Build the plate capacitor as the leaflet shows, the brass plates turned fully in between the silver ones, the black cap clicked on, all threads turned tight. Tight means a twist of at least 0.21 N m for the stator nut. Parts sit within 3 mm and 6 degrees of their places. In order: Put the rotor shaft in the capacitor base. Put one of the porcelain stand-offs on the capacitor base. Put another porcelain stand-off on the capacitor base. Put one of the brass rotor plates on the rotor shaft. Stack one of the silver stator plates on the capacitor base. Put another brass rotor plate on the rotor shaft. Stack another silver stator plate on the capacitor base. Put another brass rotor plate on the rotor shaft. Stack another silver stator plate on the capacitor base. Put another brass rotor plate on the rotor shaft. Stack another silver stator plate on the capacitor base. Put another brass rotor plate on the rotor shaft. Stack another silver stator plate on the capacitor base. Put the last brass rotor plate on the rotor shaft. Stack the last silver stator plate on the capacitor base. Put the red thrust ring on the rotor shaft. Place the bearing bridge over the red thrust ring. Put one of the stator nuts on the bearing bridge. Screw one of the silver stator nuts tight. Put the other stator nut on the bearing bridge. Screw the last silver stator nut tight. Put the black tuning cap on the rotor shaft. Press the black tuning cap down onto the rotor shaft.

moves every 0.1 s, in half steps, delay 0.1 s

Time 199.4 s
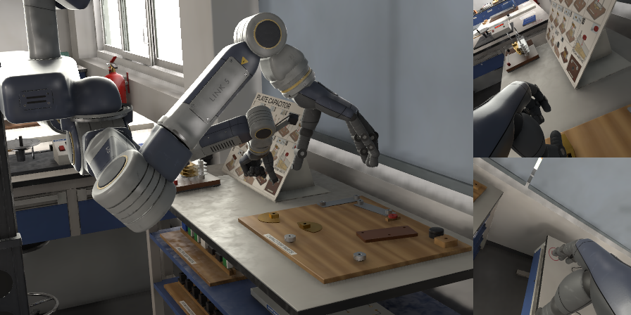C514 R532578536500600500599500514096t515488623i521606624m504606625r487607622l472604602e456576499 L514641728527595514542502409019t517477607i517429608m506457574r490460566l479461559e439619702

L548526414499504497500e541482457
L547530416498504499500
L545534415498504499500
L537540429499504497500
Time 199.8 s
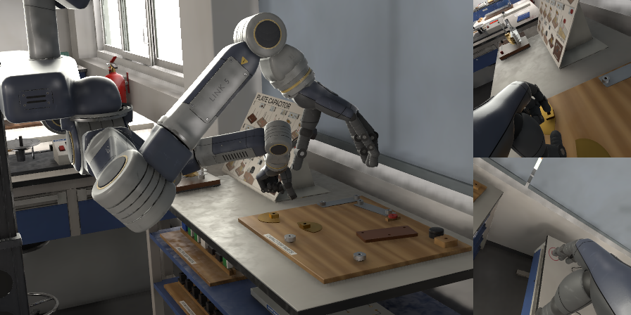C514 R532578536500600500599500514096t515488623i521606624m504606625r487607622l472604602e456576499 L525648709528595513540501408019t517477607i517429608m506457574r490460566l479461559e447616692

L524544454
L510536476
L501516492
hold
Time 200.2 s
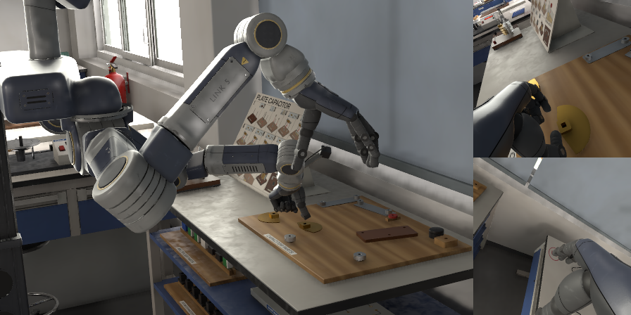C514 R532578535500600500599500514096t515488623i521606624m504606625r487607622l472604602e456576499 L532657697529595512538500408019t517477607i517429608m506457574r490460566l479461559e451615682

L497500503500500500500
hold
hold
L508512506
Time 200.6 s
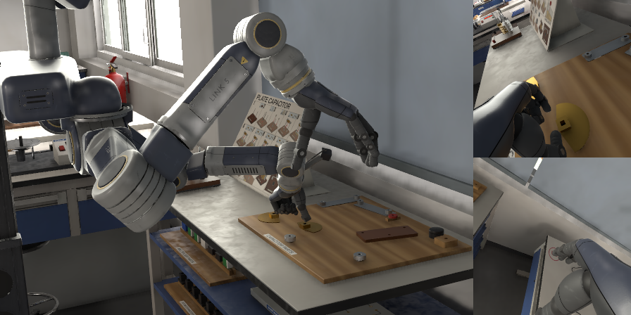C514 R532578536500600500599500514096t515488623i521606624m504606625r487607622l472604602e456576499 L532657697529595512538500408019t517477607i517429608m506457574r490460566l479461559e451615682

L518526510
L514532508
L505530504
L499520502
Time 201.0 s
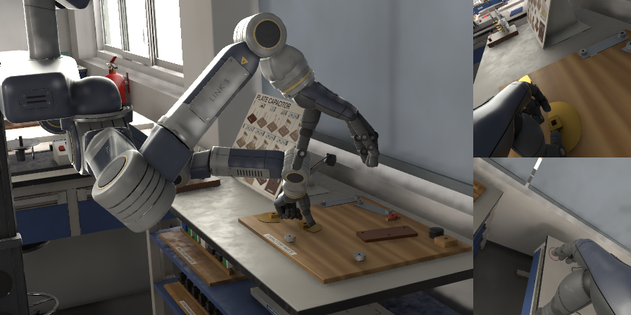C514 R532578536500600500599500514096t515488623i521606624m504606625r487607622l472604602e456576499 L535662698529595512538500408019t517477607i517429608m506457574r490460566l479461559e453613680

hold
hold
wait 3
L495500502t499500500
hold
